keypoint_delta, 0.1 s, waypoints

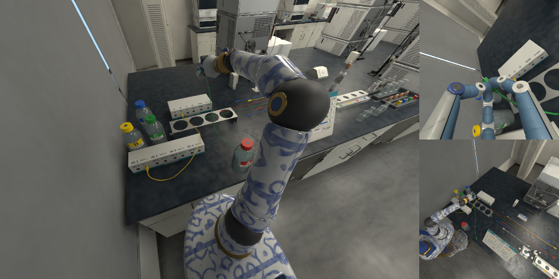R -41 293 719, -51 42 75, 26 91 -33, 0, tips 0 -3 138, 10 1 143, -10 3 143. Base. Camera 722, 0 75 66, 100 0 0

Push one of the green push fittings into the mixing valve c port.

R466584540477497486493530473t500512492i471488475m528487476 B500500500
